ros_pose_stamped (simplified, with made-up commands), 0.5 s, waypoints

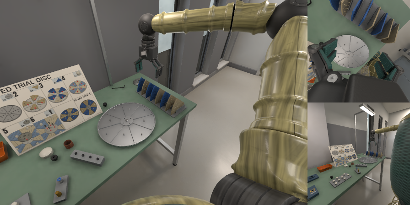R 715 -370 235, -3 3 -100, -89 -46 1, 112. Base. Head -31 41. Camera 122 -45 612, 65 -39 -65, -52 -86 0
pose: {position: {x: 0.7151, y: -0.3704, z: 0.2349}, orientation: {x: -0.855, y: 0.519, z: 0.021, w: 0.006}}
gripper: {position: 0.1119}
base: {forward: 0.0000, left: 0.0000, turn_left: 0.000}
head: {pan: -0.543, tilt: 0.712}

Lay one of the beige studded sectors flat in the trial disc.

pose: {position: {x: 0.7139, y: -0.4450, z: 0.2077}, orientation: {x: -0.782, y: 0.623, z: 0.003, w: -0.003}}
